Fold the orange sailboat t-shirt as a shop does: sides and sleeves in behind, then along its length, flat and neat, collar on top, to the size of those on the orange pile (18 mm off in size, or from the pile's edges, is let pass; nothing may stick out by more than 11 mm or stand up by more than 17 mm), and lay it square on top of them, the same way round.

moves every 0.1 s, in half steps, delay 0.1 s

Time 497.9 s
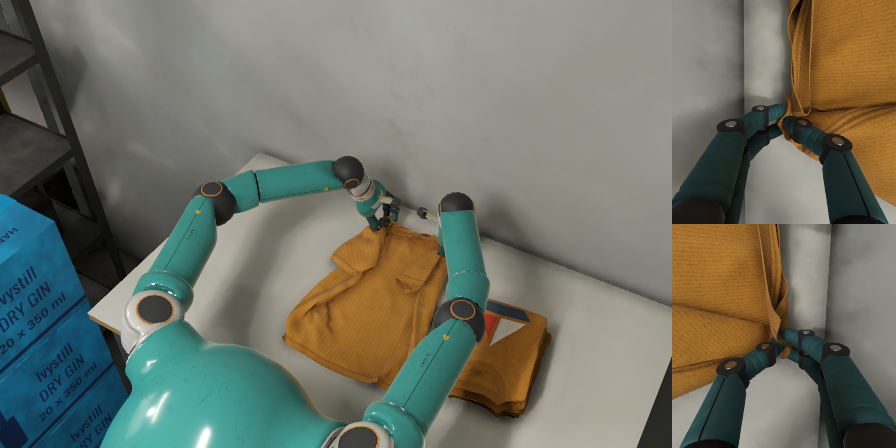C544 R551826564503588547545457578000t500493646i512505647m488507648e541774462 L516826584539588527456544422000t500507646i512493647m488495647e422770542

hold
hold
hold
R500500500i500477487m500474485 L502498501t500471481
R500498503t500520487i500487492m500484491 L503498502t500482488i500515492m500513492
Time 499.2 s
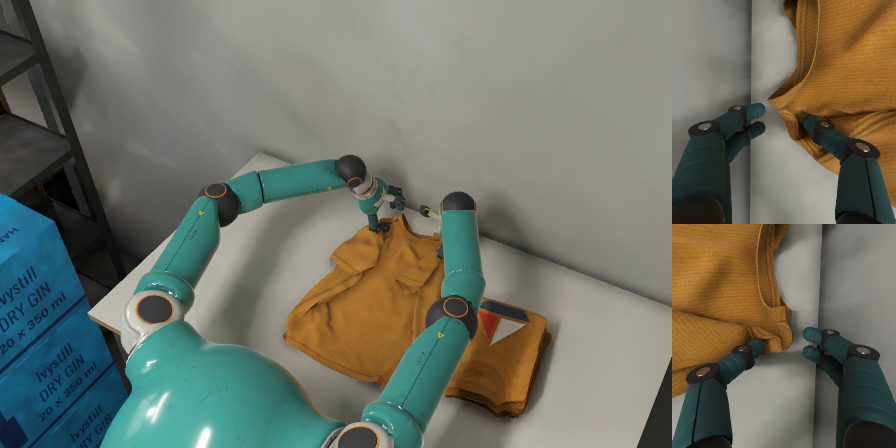C544 R552825566504587549544455577042t500469645i512528646m488529646e538774464 L518825586540587529456546423041t500529645i512472647m488471647e425771542

R503496507 L502496504
R503496507503500500500 L502496504503500500500
Rt500502500 L502496504
R502498501 L502496504
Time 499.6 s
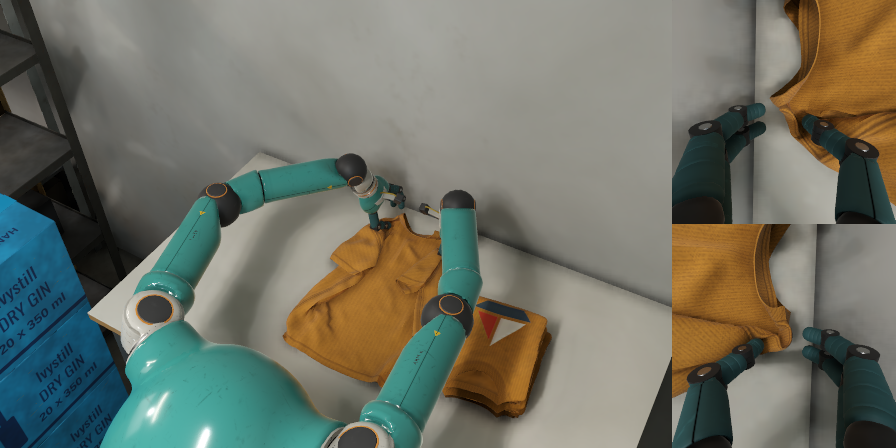C544 R552824568504586550544453577042t500469646i512528646m488528646e537774465 L518824587540587530456547423040t500529645i512472647m488472647e425770542

R502498501
Rt500501500
hold
hold
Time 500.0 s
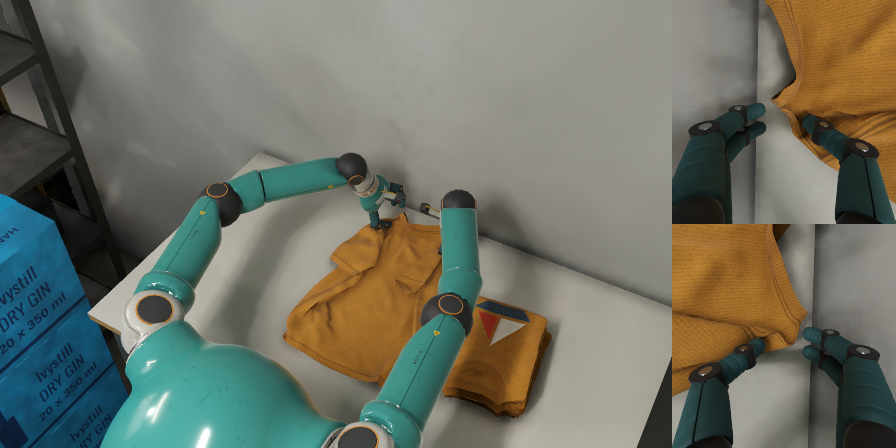C544 R553824568504586550544453577041t500470646i512528646m488528646e536774465 L518824588540587530456547423040t500529645i512472647m488472647e426770541

hold
hold
R500498500 L500498500
R500488500 L498488499
R498474499 L497474498
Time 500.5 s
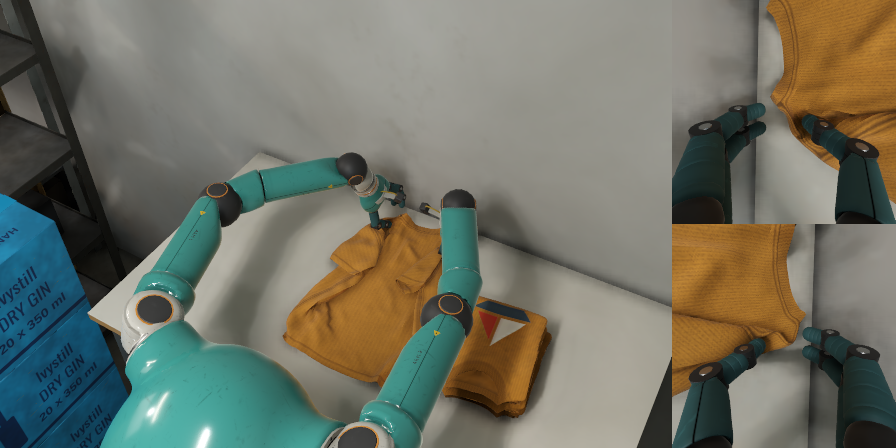C544 R553823568505586550544453577041t500471646i512528646m488528646e536773465 L518823588540587530456547423040t500529645i512472647m488472647e425770542

R496458492 L496458492498502499500
R494446488497498500500 L492448487496502499500
R493444483496498502500 L490446483494500501500
R488448479494500505500 L487446481493500503500
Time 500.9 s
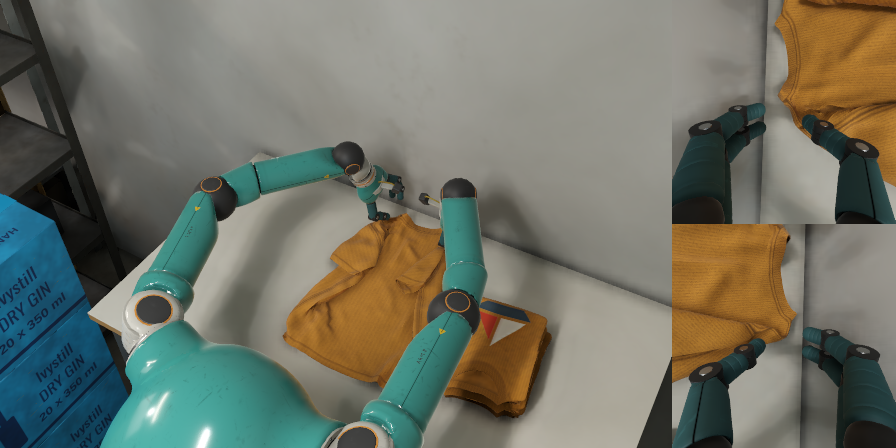C544 R551814566504587549543454578041t500471646i512528646m488528646e539769464 L517814586541587528456545423040t500529645i512472647m488472647e423766542

R486452471493500507500e523466485 L485450472490502503500
R484450467494498505500 L483452468490502503500
R481454462494498505500 L479454463492500501500
R477456459493498507500 L479456461492500501500
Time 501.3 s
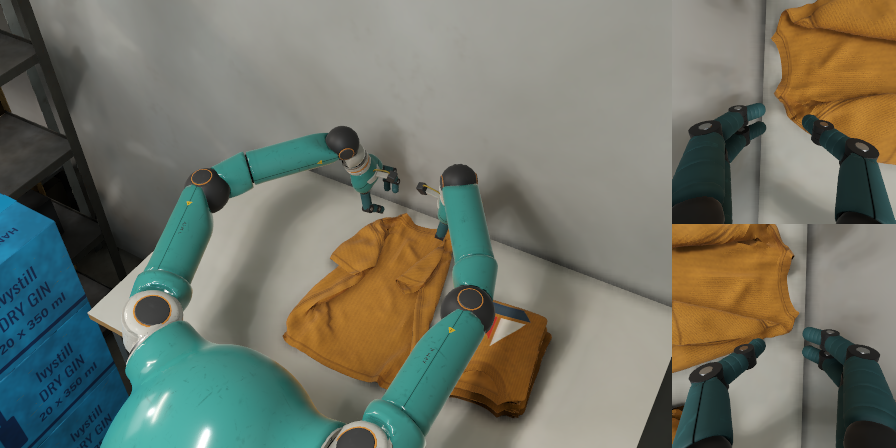C544 R548803560500589545545459580041t500471646i512528646m488528646e544763460 L513803579539589522454540420040t500529645i512472647m488472647e420761542

R477462459493500507500 L476462461490500503500
R474466460493500507500 L477466459489502505500
R473470459491498509500 L478470458488502504500
R473472459489498509500 L478472455488500504500
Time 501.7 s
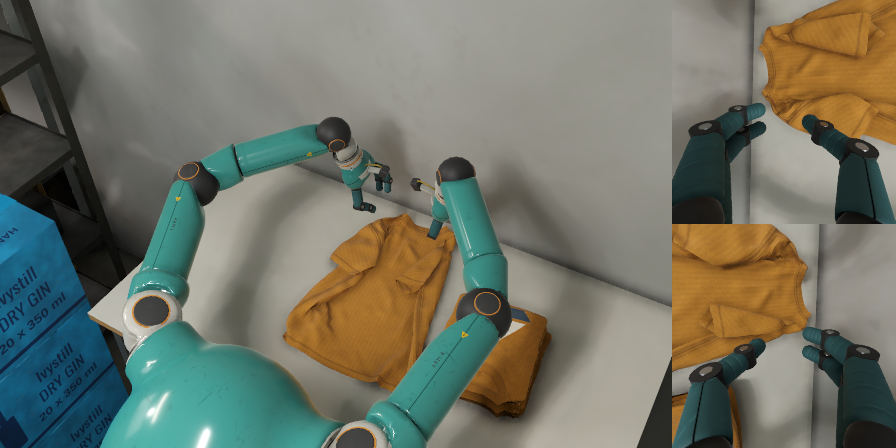C544 R542794549494592540546467582041t500471646i512528646m488528646e551758454 L508794569537592514453532418040t500529645i512472647m488472647e414756542

R471476458489500509500 L479474453488500504500
R470476456490500507500 L479476451488502504500
R469480454490498507500e518486478 L477480449487502505500
R466482454490498507500e515488482 L478482448487500505500
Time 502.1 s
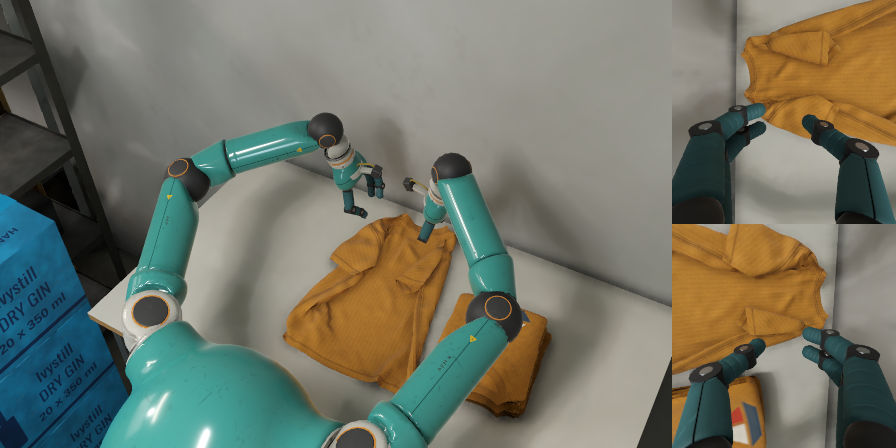C544 R535789540489594533548476585041t500471646i512528646m488528646e555755450 L503789558534594506452523416040t500529645i512472647m488472647e411753542

R473488462493500507500e515494486 L481486457490500503500
R481494472494500505500e510496490 L488492469493500503500
R490498486e502498497 L494498484
Re499498502
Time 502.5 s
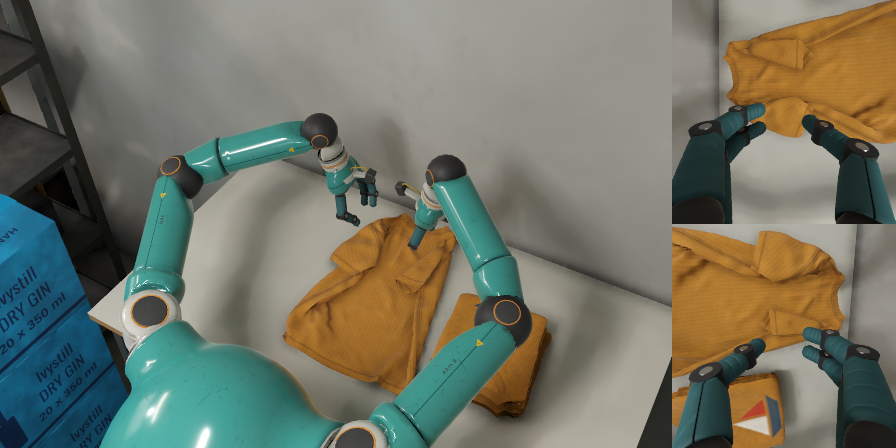C544 R530787533485595529548481585041t500471646i512528646m488528646e557754447 L500787551533595501451518414040t500529645i512472647m488472647e408751542

hold
hold
R502506501 L492506504
R500516503 L483512507502500501500
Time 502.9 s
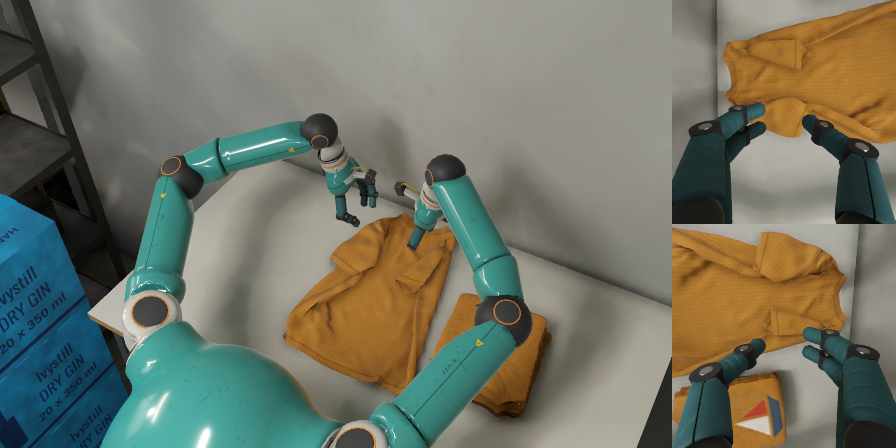C544 R530787533485595529548482586041t500471646i512528646m488528646e557754447 L499787551532595501451518414040t500529645i512472647m488472647e409752542

R502528504500500497500 L475522512505500503500e476498500
R501534506500502493500 L468530514507500505500
R501540506500502493500 L464534513505498506500
R499540504500500493500 L465538512507498507500
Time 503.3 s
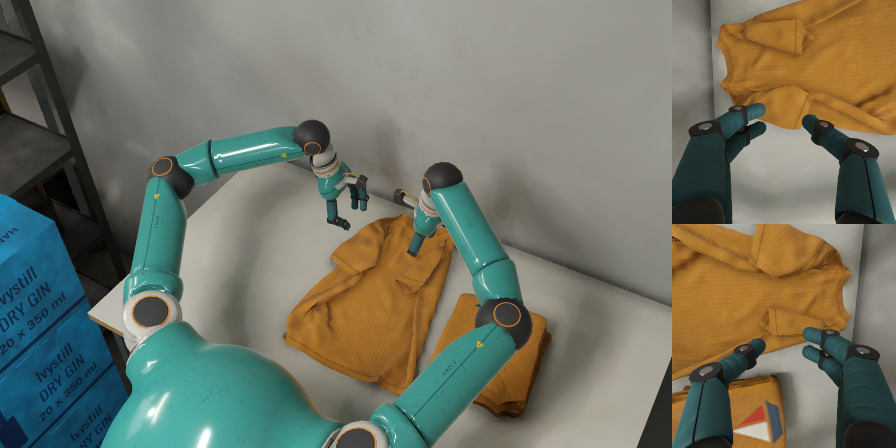C544 R531795534489595529548480585041t500471646i512528646m488528646e557757448 L492793554529595505451519415040t500529645i512472647m488472647e402753542

R502542504500500493500 L469540512508498506500
R503542502500502493500 L473540510507498505500
R502544501499502494500 L480544508507498505500
R500542500499502494500e500512503 L484544506507498505500
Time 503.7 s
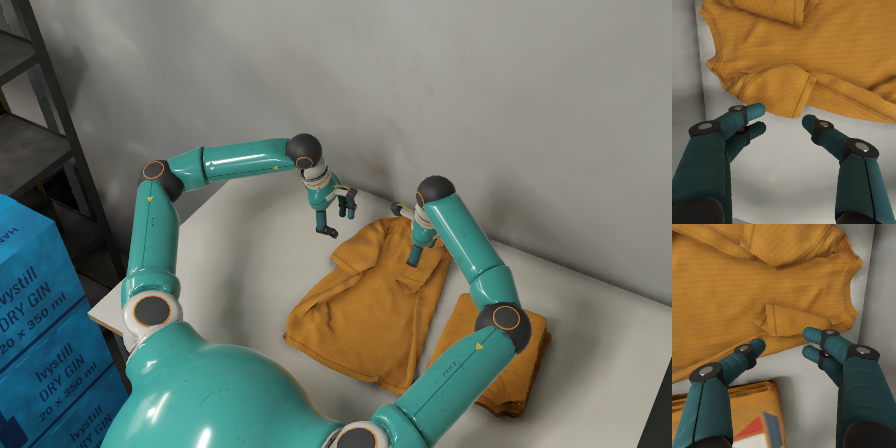C544 R531803535494596529548478585041t500471646i512528646m488528646e557760448 L487801556526596510452522415040t500529645i512472647m488472647e398755542

R502542501e500510503 L487548505504500505500
R502540501501500496500 L488550504504500505500
R502540501499500494500 L490550503505498503500
R501540498 L494546501
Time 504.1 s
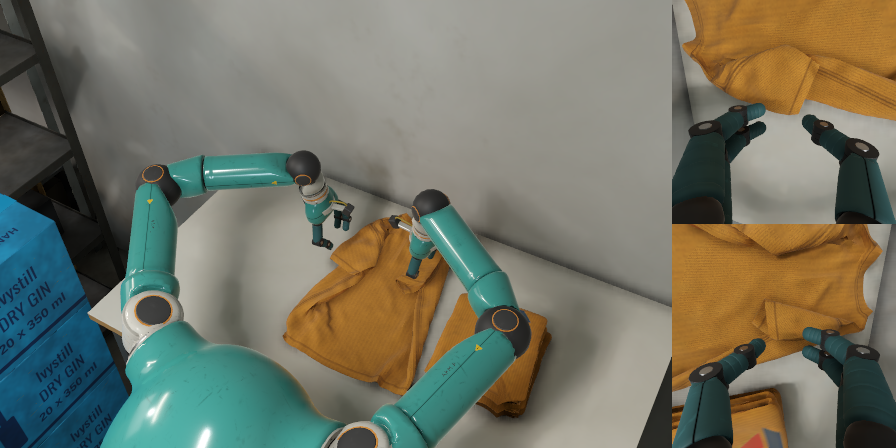C544 R532812535497596528548476585041t500471646i512528646m488528646e558763448 L484812557522597514452523416040t500529645i512472647m488472647e396758543

R501530498500502497500 L496538499502500501500
R501520498 L497526500
R500510500 L500514500502500501500
hold
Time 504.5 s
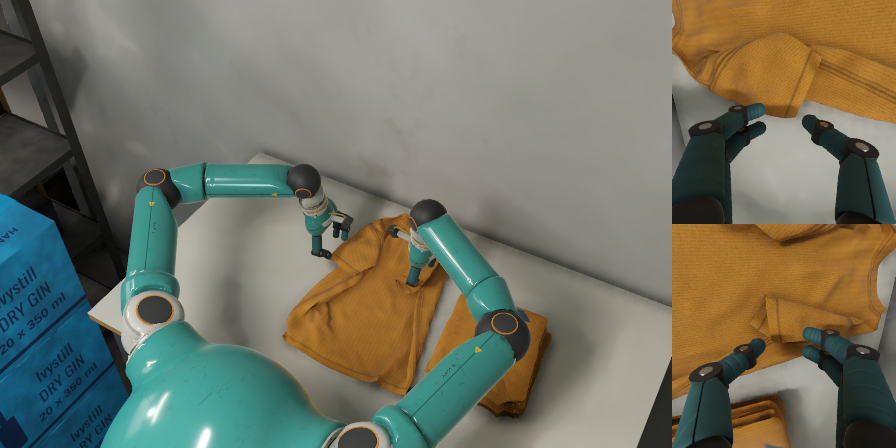C544 R532818535499596528548476584041t500471646i512528646m488528646e558766449 L483819558522596515452524416040t500529645i512472647m488472647e395761543

hold
hold
R498504499501500498500 L500502500499500502500
R498508499502500497500 L502506501498500503500
R500514500505500496500 L503510502495500507500
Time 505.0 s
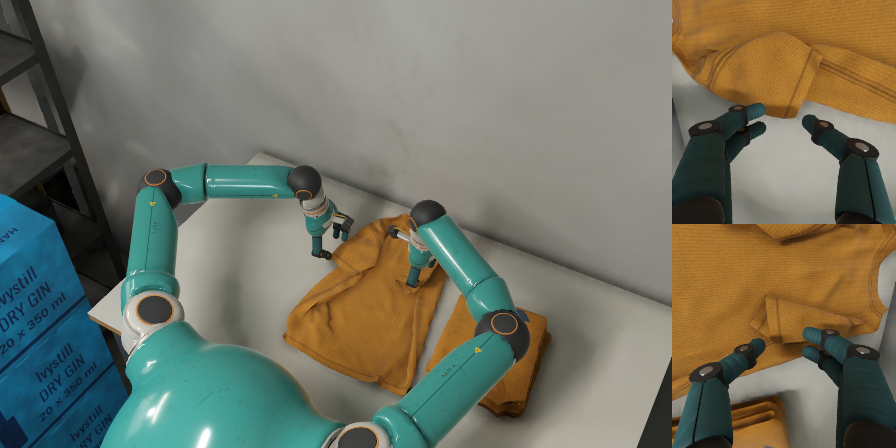C544 R532818535500596528548475584041t500471646i512528646m488528646e558766449 L483819558521597515452524416040t500529645i512472647m488472647e396761543

R500518500506500495500 L504514505493498507500
R500518500509502491500 L504516505491498509500
R497516500509502491500 L502516504493498510500
R497512500509500491500 L502514504493500510500
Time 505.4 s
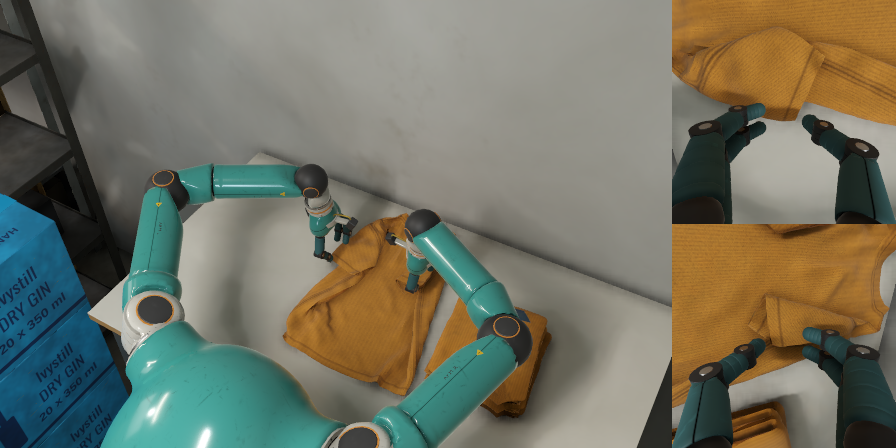C544 R532822535504594532547469583041t500471646i512528646m488528646e559768448 L484822558516598511451517414040t500529645i512472647m488472647e400763544

R499510502507500493500 L503514502491500509500
R499506504 L502514501495500507500
R503502507 L500514503497498505500
R505500513 L500514503
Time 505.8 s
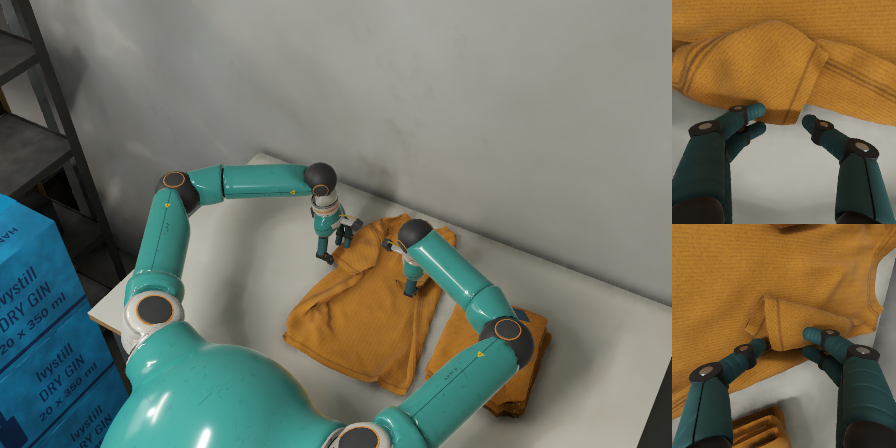C544 R532824536509592537546463581041t500471646i512528646m488528646e559769447 L484825559509599506450510414040t500529645i512472647m488472647e404764544

R509500519 L502512501498500503500
R511500520 L500510500498500503500
R511500520 L500508500498500503500
R508500516 L500508500
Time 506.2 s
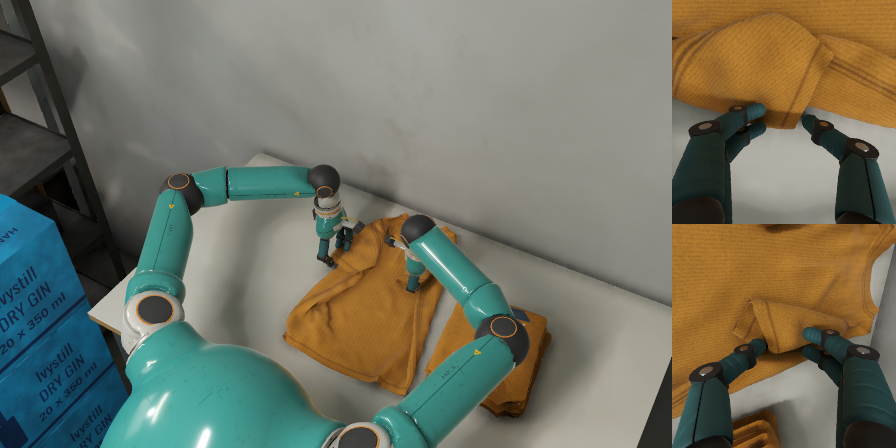C544 R534824539509593537546463581041t500471646i512528646m488528646e558769449 L484828559507600504451507413040t500529645i512472647m488472647e406765544

R506500512 L500504500499500502500
R503500507 L500502500
Re499492502
Le498492499
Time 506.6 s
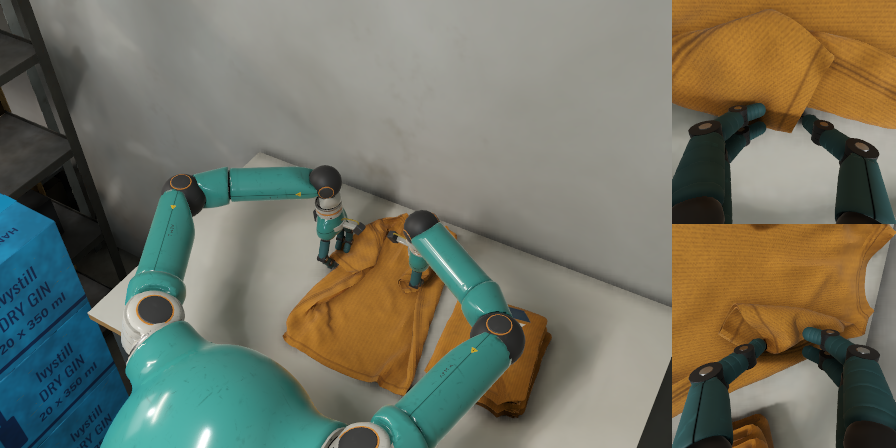C544 R535824542509593537546463581041t500471646i512528646m488528646e556769450 L484829559505600503451505413040t500529645i512472647m488472647e407766544

hold
R500500500
hold
hold
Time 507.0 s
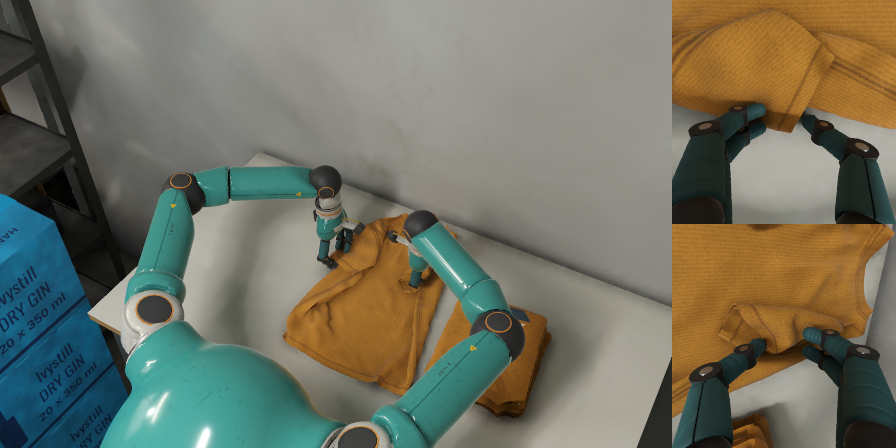C544 R535824542509592537546463581041t500471646i512528646m488528646e556768450 L484829559505600503451505413040t500529645i512472647m488472647e407765544

hold
R500500500499502502500t500505500i500495500m500495500 L501502498500500503500t500495500i500505500m500505500
R498502499496502502500 L501504498504500505500
R497502498t500505500i500495500m500495500 L500504497t500495500i500505500m500505500
R498502496t500505500i500495500m500495500 L498504496t500495500i500505500m500505500
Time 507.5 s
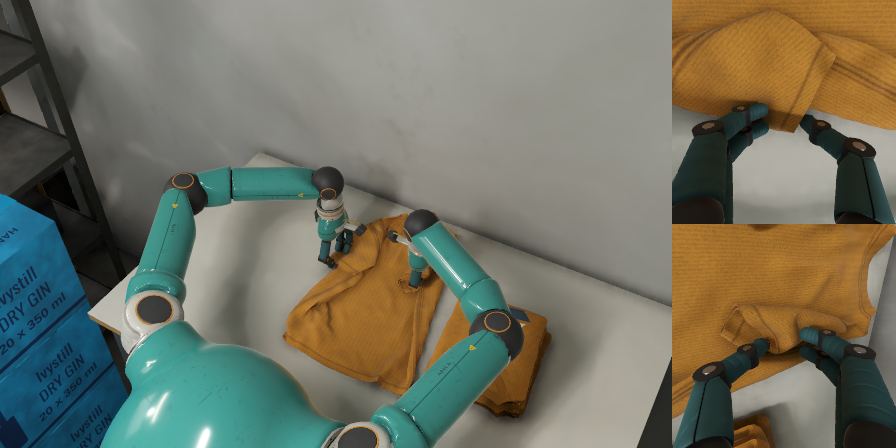C544 R535824541508593535547465581033t500475646i512524646m488524646e556769451 L484829559503600504451506413033t500525645i512475647m488476647e408765544

R498502496t500505500i500495500m500495500 L495504497499500502500t500495500i500505500m500505500
R498504496t500505500i500495500m500495500 L497504498t500495500i500505500m500505500
R496504495t500505500i500495500m500495500 L497504498t500495500i500505500m500505500
R497502493t500505500i500495500m500495500 L496504495t500495500i500505500m500505500
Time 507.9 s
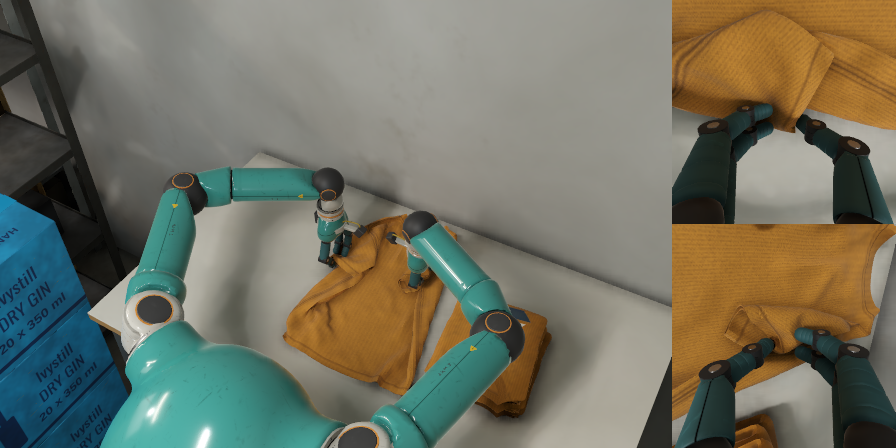C544 R534825541508593535547465581021t500480646i512519646m488519646e556769450 L484829558503600504451505413022t500520645i512480646m488481647e408765544

R497502493t500505500i500495500m500495500 L496504495t500495500i500505500m500505500
R498502496t500505500i500495500m500495500 L496504495t500495500i500505500m500505500
R498502496t500505500i500495500m500495500 L496504495t500495500i500505500m500505500
R496502495t500505500i500495500m500495500 L496504495t500495500i500505500m500505500
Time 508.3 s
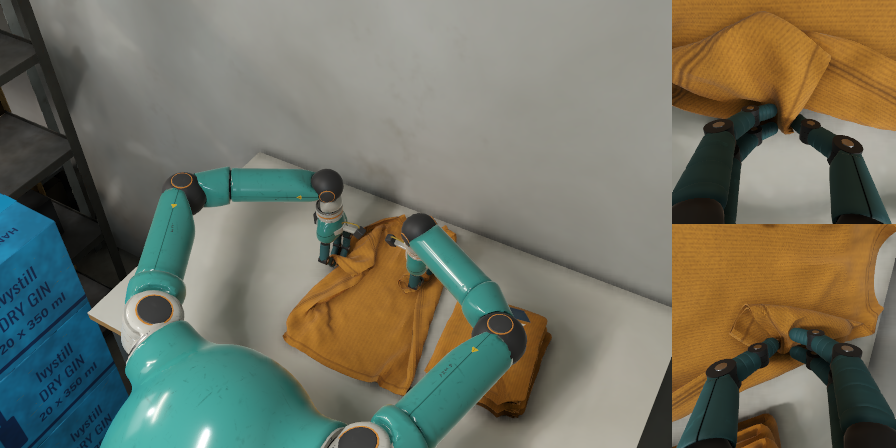C544 R533825539508593535547465581010t500486646i512513647m488513647e557769450 L483829557503600504451505413011t500514645i512485646m488487647e407765544

R496504495t500505500i500495500m500495500 L496504495t500495500i500504500m500505500
R498504496t500505500i500495500m500495500 L496504495t500495500i500504500m500505500
R500502497t500505500i500495500m500495500 Lt500495500i500504500m500505500
R500500497t500505500i500495500m500495500 Lt500495500i500504500m500506500
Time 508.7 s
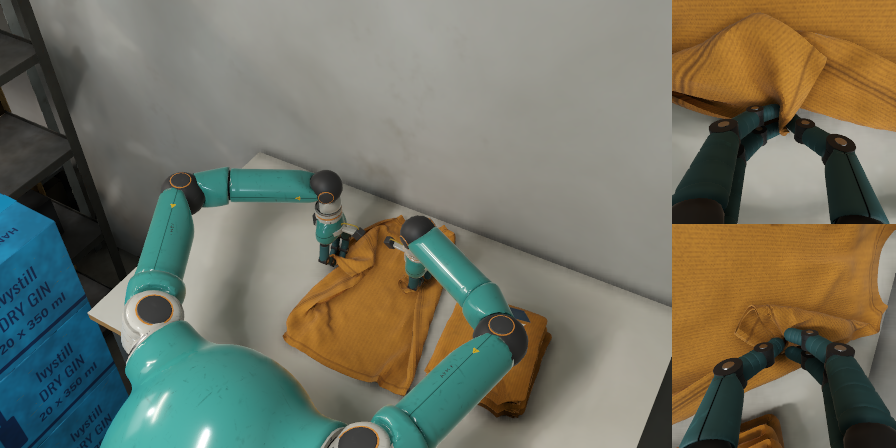C544 R533826538508593535547465581000t500493646i512507647m488507647e557769449 L483829556503600505451505413000t500508646i512490646m488492647e407764544

Rt500505500i500494500m500495500 Lt500495499i500505500m500506499
Rt500504500i500494500m500494500 Lt500494499i500505500m500507499
Rt500507496i500494497m500494497 Lt500498499i500506500m500502499
Rt500519489i500485492m500485492 Lt500492497i500506498m500507497
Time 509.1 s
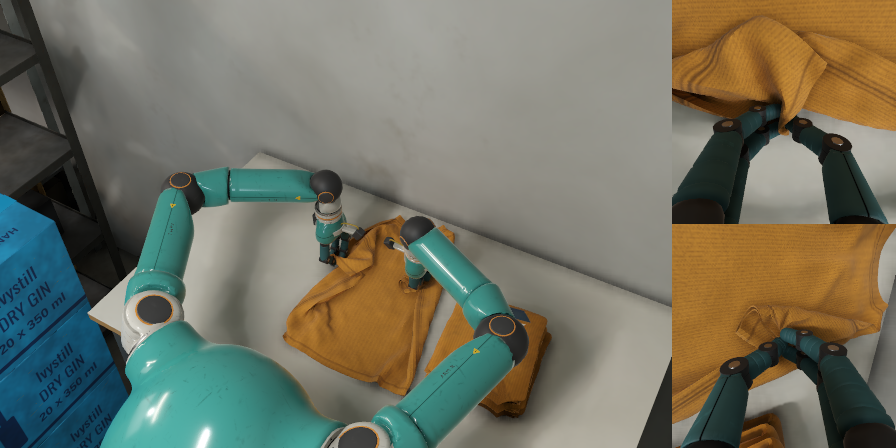C544 R533826538508593535547465581000t500496646i512503648m488503647e557769449 L483829556503600505451506413000t500508647i512491648m488493648e407764544

Rt500528481i500477487m500478487 Lt500480489i500515493m500517492
Rt500529480i500477486m500477486 Lt500471482i500522488m500525487
Rt500527482m500478487 Lt500468479i500524487m500527485
hold
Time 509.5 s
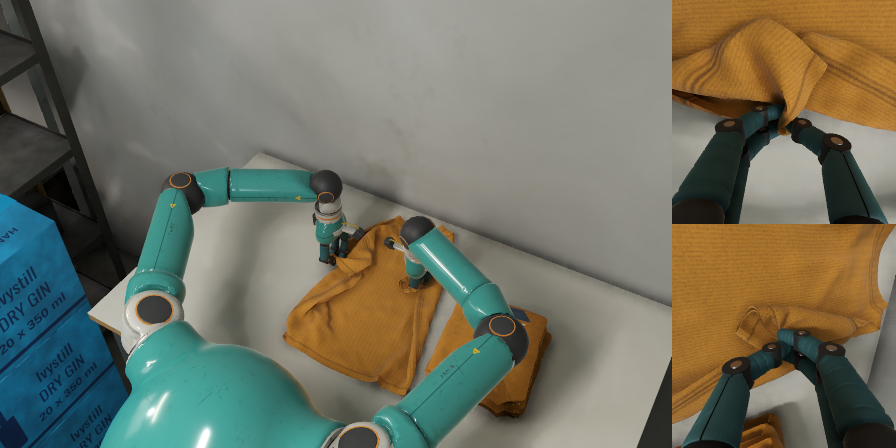C544 R533826538508593535547465581000t500503643i512499645m488499645e557769449 L483829556503600504451505413000t500506646i512493647m488494648e407764544

Rt500522484i500481489
Lt500470480
Rm500482489
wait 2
R500494500499498502500 L497500500500502500500
R502488501497496500500 L495494504500504497500
R506478499497494500500 L494486508499508494500
R507474497496492502500 L494480513500510493500
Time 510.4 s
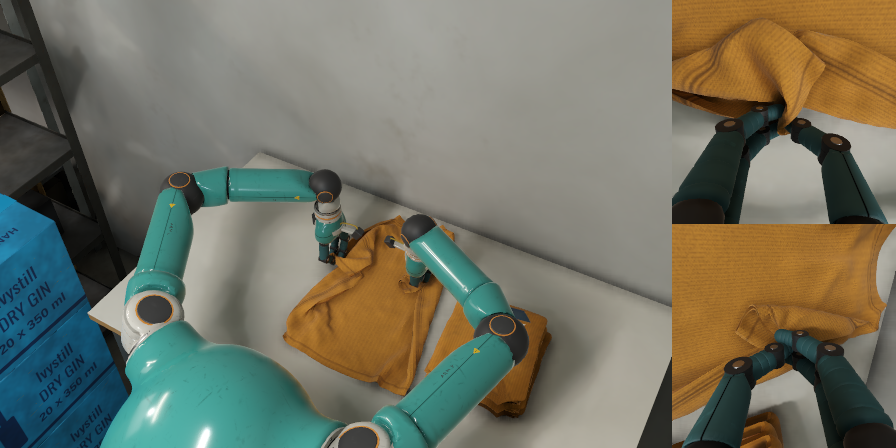C544 R533824538507593535546466582000t500504643i512498645m488498644e557769449 L483828556504600504449506414000t500505646i512493646m488494648e406764544

R511472498496490502500 L494476513502512494500
R511474498496488502500 L492478514502514494500
R514478498496484502500t500491503i500506502m500506502 L493480517499516494500
R517480497497482505500 L492482519499518494500
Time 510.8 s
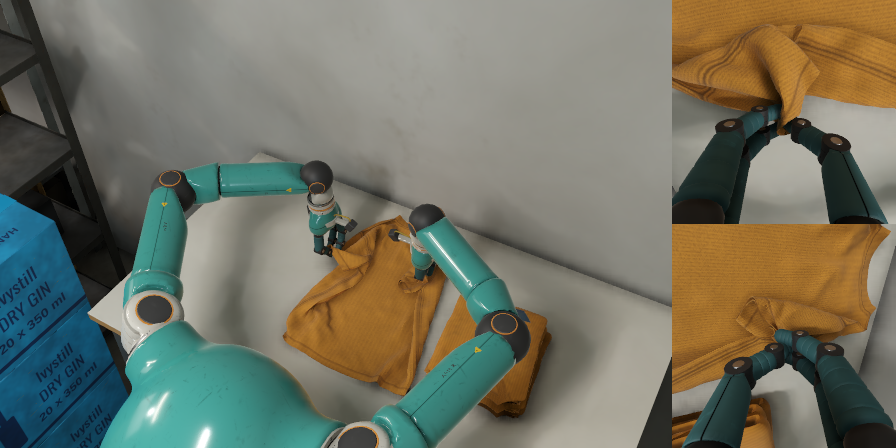C544 R535818537503595532539469587000t500504643i512498645m488498644e558766448 L481823560510599504441509420000t500505646i512493646m488494648e401762544

R520480499497480505500 L491484520501518496500
R524482500498480503500 L491484520502518497500
R527484500498480503500t500496501i500502501m500503501 L489486522502520497500
R527486500498480503500t500495501 L488486524501518496500
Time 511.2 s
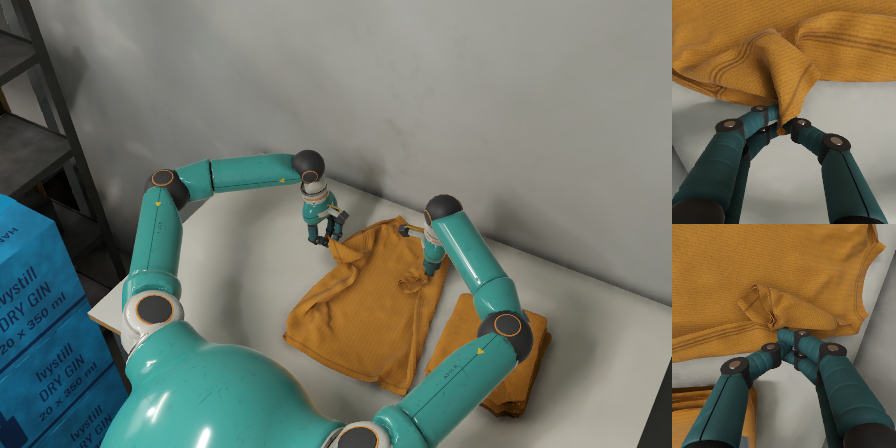C544 R539814537496595530528472592000t500501643i512501645m488500645e559765447 L479820563513599503432511427000t500505646i512493646m488494648e399762544

R523492499498484503500i500503501m500504501 L492492519500514497500
R517494500497488500500t500494502i500504501m500505502 L495496514501510498500
Rm500505502 L498498506
R502498501500498500500t500495501
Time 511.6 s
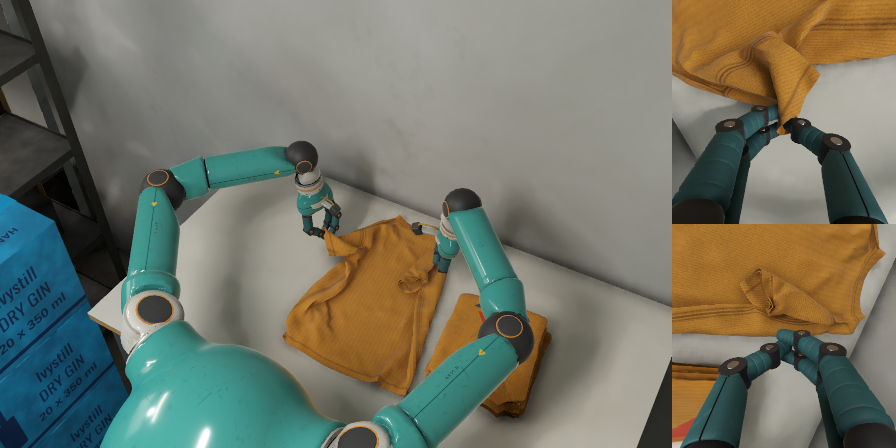C544 R544812537491596527517474595000t500500642i512500645m488500644e559765447 L478818567516599502425513436000t500505646i512493646m488494648e397762543

hold
hold
R499502502498496499500t500494502i500505502m500506502
R496502502498492496500t500487503i500513504m500513504
